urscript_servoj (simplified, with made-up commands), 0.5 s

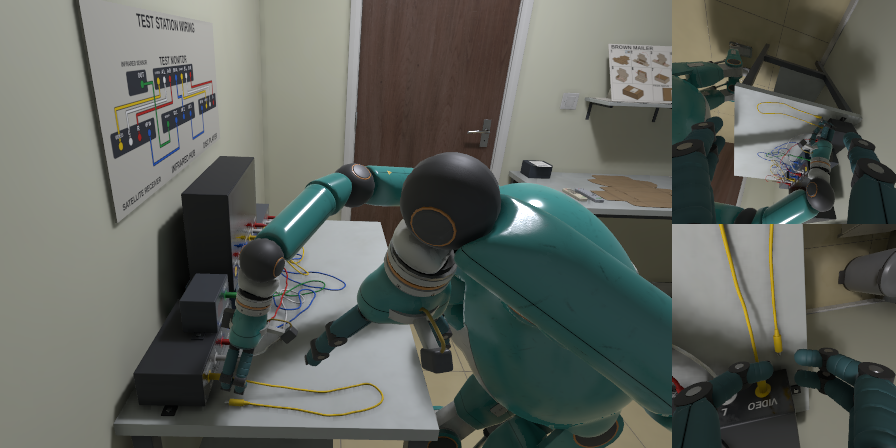R joints 134 6 -102 48 113 -66 -20, 565 194 60, 19 11 -98, 6 99 13, 20, tips 0 -19 130, 12 18 131, -12 18 131. L joints 143 123 -83 109 -48 102 44, 350 386 298, 12 -41 -90, 96 26 1, 126, tips 0 75 145, 12 -74 147, -12 -74 147. Torso joints 382. Base. Camera 408 780 613, -1 -92 -38, -100 -1 4
right: servoj([2.3321, 0.1044, -1.7877, 0.8318, 1.9707, -1.1542, -0.3455])
right: rq_move(215)
right: set_thumb([0.000, -0.019, 0.130])
right: set_index([0.012, 0.018, 0.131])
right: set_middle([-0.012, 0.018, 0.131])
left: servoj([2.4945, 2.1420, -1.4558, 1.9095, -0.8390, 1.7819, 0.7641])
left: rq_move(0)
left: set_thumb([0.000, 0.075, 0.145])
left: set_index([0.012, -0.074, 0.147])
left: set_middle([-0.012, -0.074, 0.147])
set_torso([0.382])
set_base([0.000, 0.000, 0.0000])

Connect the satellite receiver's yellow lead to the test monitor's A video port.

right: servoj([2.2663, 0.0450, -1.7849, 0.6918, 1.9496, -1.1537, -0.4227])
right: set_thumb([0.000, -0.020, 0.130])
right: set_index([0.012, 0.019, 0.130])
right: set_middle([-0.012, 0.017, 0.131])
left: servoj([2.4941, 2.1420, -1.4571, 1.9092, -0.8388, 1.7814, 0.7632])
